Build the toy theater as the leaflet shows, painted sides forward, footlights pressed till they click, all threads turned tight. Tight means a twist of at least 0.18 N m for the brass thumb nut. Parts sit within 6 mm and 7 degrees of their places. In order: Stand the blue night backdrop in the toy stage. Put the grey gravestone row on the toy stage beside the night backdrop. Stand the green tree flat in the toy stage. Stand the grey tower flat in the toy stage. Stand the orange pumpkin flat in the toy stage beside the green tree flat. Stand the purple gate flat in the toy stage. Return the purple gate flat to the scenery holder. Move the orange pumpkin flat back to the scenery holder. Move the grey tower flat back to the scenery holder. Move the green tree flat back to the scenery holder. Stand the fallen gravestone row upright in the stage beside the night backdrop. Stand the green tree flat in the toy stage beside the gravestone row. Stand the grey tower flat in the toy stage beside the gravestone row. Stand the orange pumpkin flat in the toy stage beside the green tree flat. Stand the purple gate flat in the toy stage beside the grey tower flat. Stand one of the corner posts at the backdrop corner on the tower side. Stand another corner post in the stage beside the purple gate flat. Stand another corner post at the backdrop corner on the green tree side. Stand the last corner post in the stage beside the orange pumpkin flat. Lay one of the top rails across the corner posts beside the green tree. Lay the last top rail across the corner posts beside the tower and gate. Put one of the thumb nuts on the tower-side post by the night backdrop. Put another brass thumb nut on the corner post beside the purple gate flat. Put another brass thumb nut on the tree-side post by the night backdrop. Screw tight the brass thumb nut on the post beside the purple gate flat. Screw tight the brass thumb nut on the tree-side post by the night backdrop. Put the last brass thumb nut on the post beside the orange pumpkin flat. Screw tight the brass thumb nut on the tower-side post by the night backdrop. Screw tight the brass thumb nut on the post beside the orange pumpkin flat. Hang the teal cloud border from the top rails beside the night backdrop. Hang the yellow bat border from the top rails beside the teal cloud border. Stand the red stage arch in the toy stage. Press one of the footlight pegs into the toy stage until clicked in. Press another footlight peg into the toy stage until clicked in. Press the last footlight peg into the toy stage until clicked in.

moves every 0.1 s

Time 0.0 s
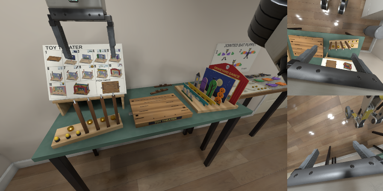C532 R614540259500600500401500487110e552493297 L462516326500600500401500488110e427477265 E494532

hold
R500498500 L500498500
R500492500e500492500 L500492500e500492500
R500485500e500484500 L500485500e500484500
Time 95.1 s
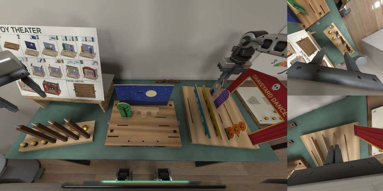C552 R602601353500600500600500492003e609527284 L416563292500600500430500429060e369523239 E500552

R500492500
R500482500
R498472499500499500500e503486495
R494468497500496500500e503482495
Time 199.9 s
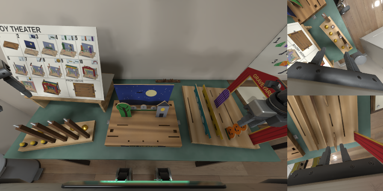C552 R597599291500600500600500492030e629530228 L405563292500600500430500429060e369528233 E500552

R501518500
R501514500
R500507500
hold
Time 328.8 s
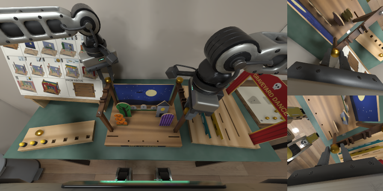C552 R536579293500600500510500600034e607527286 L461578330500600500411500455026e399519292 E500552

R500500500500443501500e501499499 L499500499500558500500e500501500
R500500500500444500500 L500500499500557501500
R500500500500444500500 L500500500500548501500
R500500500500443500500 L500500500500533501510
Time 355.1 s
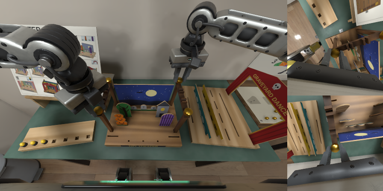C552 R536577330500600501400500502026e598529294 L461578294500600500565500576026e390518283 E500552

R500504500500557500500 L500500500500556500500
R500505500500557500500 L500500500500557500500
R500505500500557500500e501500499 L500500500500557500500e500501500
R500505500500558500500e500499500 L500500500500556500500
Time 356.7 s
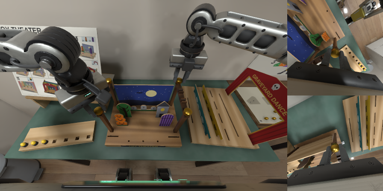C552 R535578330500600501597500477026e598530294 L461579294500600500421500439026e389522284 E500552

R500505500499558500500 L500501501500557500500
R500505500500558500500 L500501501500557500500
R500505500500557500500e500499500 L500501501500557500500
R500505500500557500500 L500501501500556500500
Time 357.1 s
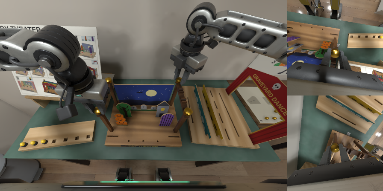C552 R535578330500600500547500412026e598530294 L461578294500600500402500519026e389522284 E500552

R500505500500556500500 L500501501501554500500e501500500
R500505500500547500500 L500501501501546500500
R500505500500535500500 L500501501500535500500
R500505500500520501500 L500501501500520501500
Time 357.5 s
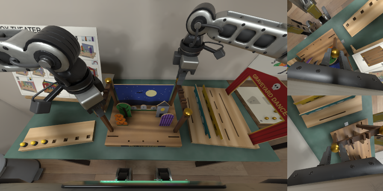C552 R535578330501600500481501402026e598530294 L461579294501600500435501576026e389523284 E500552

hold
hold
R500504500499500500500
hold
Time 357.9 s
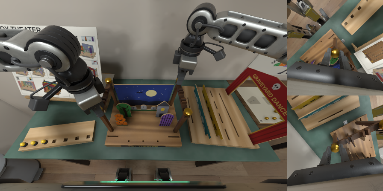C552 R535578330500600500475500403026e598530294 L461579294500600500440500580026e389523284 E500552

hold
R500500501500500500500
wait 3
R500502500500487500510 L500501500501487500510
R500504500500473500508 L500501500500472500508
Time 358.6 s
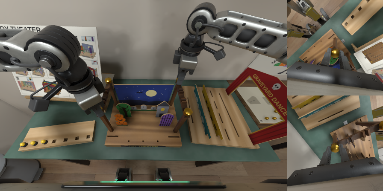C552 R535578330500600500482500402030e598530294 L461579293500600500435500576027e389523284 E500552

R500504500500459500500 L500501501500458500500
R500501500500449500500 L500500500500449500500
R500500499500445500500 L500500500500445500500e501496500
R500500500500444500500 L500500500500444500500
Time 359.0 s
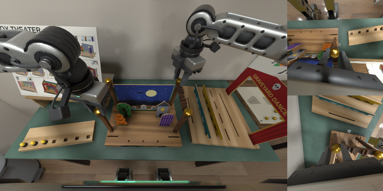C552 R535579330500600500549500413034e598531294 L461579293500600500401500516034e389523284 E500552

R500500500500443500500 L500500500500444500500
R500500500499443500500 L500500500500443500500
R500500500499443500500 L500500500500443500500e500497500
R500500500500444500500 L500500500500444500500
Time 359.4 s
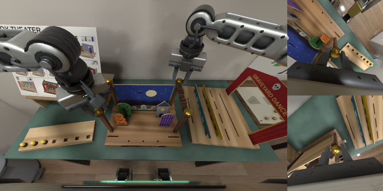C552 R535579330500600499598500479034e598531294 L461579293500600500423500437034e389522284 E500552

R500500500500444501500 L500500500500444500500
R500500500500443501500 L500500500500443500500
R500500500500443500500e501497500 L500500500500443500500e500497500
R500500500500444500500 L500500500500444500500
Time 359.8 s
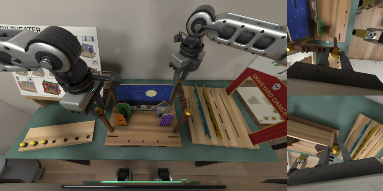C552 R535579330500600500581500559034e598530294 L461579293500600500495500400034e390521284 E500552

R500500500500444500500 L500500500500444500500
R500501500500443500500 L500500500500443499500e498497498
R500500500500443500500 L500500500500443500500
R500500500499444500500 L500500500500444500500
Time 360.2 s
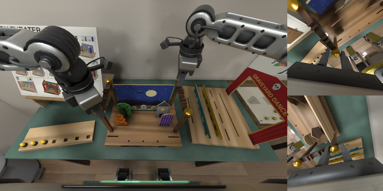C552 R535579330500600500510500599034e598530294 L461579293500600500571500430034e389520283 E500552

R501500500499444500500 L500500500500444500500
R500501500500443501500 L500500500500443500500e501497500
R500500500500443501500 L500500500500443500500
R500500500500444500500 L500500500500444500500
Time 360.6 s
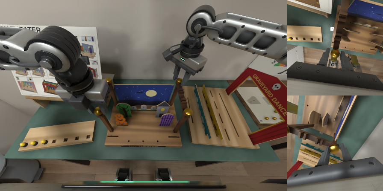C552 R535579330500600500433500574034e598530294 L461579293500600500600500506034e389520284 E500552

R500500500500444500500 L500500500500444500500
R500500500500443500500e500496500 L500500500500443500500e501496500
R500500500500443500500 L500500500500443500500
R500500500500445500500 L500500500500445500500
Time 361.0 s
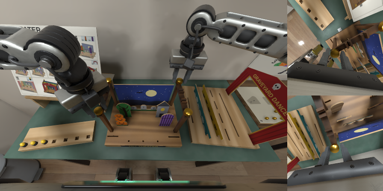C552 R536579330500600500400500499034e598529294 L461579293500600500562500578034e389519283 E500552

R500500500500454500500 L500500500500454500500
R500500500500468500483 L500500500500468500483
R500500500500494500500 L500500500500494500500e501497500
R500500500500520500500 L500500500500519500500
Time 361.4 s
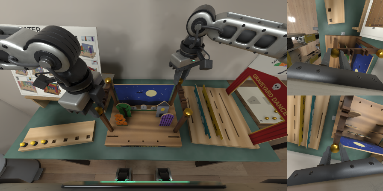C552 R536579330500600500410500457026e598530294 L461579293500600500523500597026e390518283 E500552

R500500500500540500500 L500500500500540500500
R500500500500551500500 L500500500500551500500
R500500500500555500500 L500500500500556500500e500501500
R500500500500556500500 L500500500500557500500
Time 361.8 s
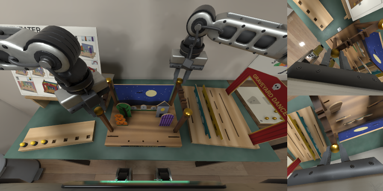C552 R536579330500600500403500524026e598530294 L461579293500600500579500561026e389519283 E500552

R500500500500557500500 L500500500500556500500
R500500500500557500500e500498500 L500500500500556500500
R500500500500557500500 L500500500500557500500
R500500500500556500500 L500501500500557500500
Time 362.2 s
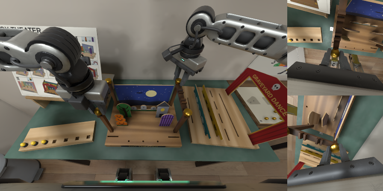C552 R536580330500600500453500588026e598530294 L461579293500600500598499482026e389521283 E500552

R500500500500556500500 L499501500501556500500e500501499
R499500500500557500500 L499501500501556500500
R499500500500557500500 L500501500500557501500
R500500500500556500500e500497500 L500501501500557501500e501501502
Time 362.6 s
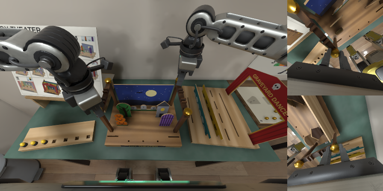C552 R536579330500600500534500594026e598531294 L461579293500600500552500415026e389521284 E500552

R500500500500556500500 L499501501501557500500
R500500500500557500500 L499501500501556500500
R500500501500557500500 L500501501501556500500e500500500
R500500501500557500500 L500501501501557500500
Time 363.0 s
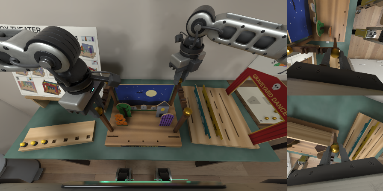C552 R536579330500600500593500538026e598530294 L461579293501600500472500404026e389521284 E500552

R500500501500557500500 L500501501501557500500
R499500500500557500500 L500501501501557500500
R500500500500556500500 L500501501501557500500e500500500
R500500500500556500500 L500501501501556500500
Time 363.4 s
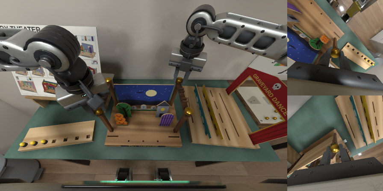C552 R536579330500600500590500456026e598531294 L461579293500600500409500458026e389522284 E500552

R500500501500557500500e500499500 L500501501501556500500
R500500501500557500500 L500501501501557500500
R500500500500556500500 L500501500500557500500
R500500500500555499500 L500501500500555500500
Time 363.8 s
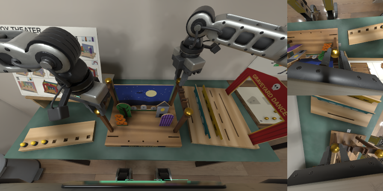C552 R536579330500600500527500404026e598532294 L461579293500600500408500539026e389523284 E500552

R500500500500546499500 L500501500500546500500
R500500500500535500500 L500501500500535500500e500498500
R500500500500519500500 L500501500500519500500
R500500500500507500500
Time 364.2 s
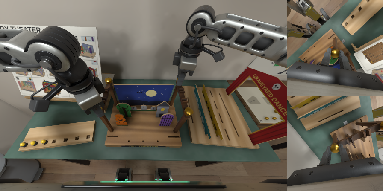C552 R535579330500600500476500403026e598532294 L461579294500600500440500580026e389523284 E500552

L500501500500501500500
hold
hold
R500500500500487500510e502496499 L500501500500487500510
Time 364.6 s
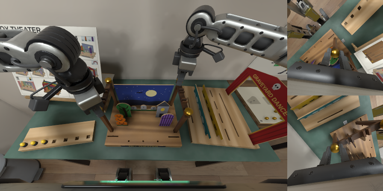C552 R535579330500600500475500403026e598532294 L461579294500600500441500580026e389523284 E500552

R500500500500472500508 L500501500500472500508
R500500500500458500500 L500501500500458500500
R500500500500449500500 L500500500500448500500
R500500500500445500500 L500499500500444500500
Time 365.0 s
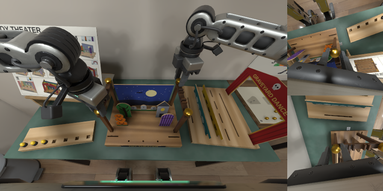C552 R536579330500600500531500405034e598531294 L461579294500600500407500536034e389523284 E500552

R500500500500444500500 L500500500500444500500e501496500
R500500500500443500500 L500500500500444500500
R500500500500443500500 L501500500500444500500
R500500500500444500500 L500500500500443500500
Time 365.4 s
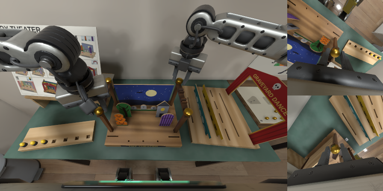C552 R536579330500600500591500459034e598531294 L461579294500600500411500455034e389522284 E500552

R500500500499444500500 L500500500500443500500e500497500
R500500500499443500500 L500500500500443500500
R500500500500443501500e500496500 L500500500500444500500
R500500500500444501500 L500500500500444500500
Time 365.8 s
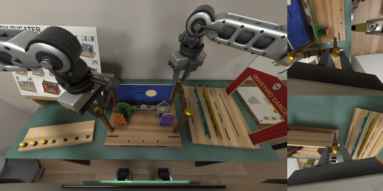C552 R536579330500600500591500541034e598530294 L461579293500600500474500403034e390522284 E500552

R500500500500444500500 L500500500500443499500
R500500500500443500500 L500500500500443499500e498497498
R500500500500443500500 L500500500500444500500
R500500500500444500500 L500499500500444500500
